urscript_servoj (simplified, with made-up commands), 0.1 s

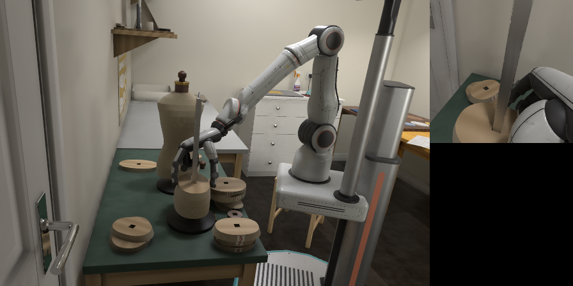R joints -27 0 136 87 20 -76, 464 339 148, -11 44 -89, 93 36 6, 72, tips 22 3 177, 21 129 178, 9 64 89, -15 61 79, -31 60 72. Torso joints 445. Base. Camera 232 1267 608, 17 -93 -32, -97 -21 8
servoj([-0.4680, -0.0014, 2.3675, 1.5197, 0.3459, -1.3208])
rq_move(121)
set_thumb([0.022, 0.003, 0.177])
set_index([0.021, 0.129, 0.178])
set_middle([0.009, 0.064, 0.089])
set_ring([-0.015, 0.061, 0.079])
set_little([-0.031, 0.060, 0.072])
set_torso([0.445])
set_base([0.000, 0.000, 0.0000])

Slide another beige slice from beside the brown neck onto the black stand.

servoj([-0.4575, -0.0494, 2.3518, 1.3103, 0.3600, -1.1162])
rq_move(100)
set_thumb([0.022, -0.008, 0.177])
set_index([0.021, 0.139, 0.178])
set_middle([0.009, 0.063, 0.096])
set_ring([-0.015, 0.059, 0.085])
set_little([-0.030, 0.057, 0.076])
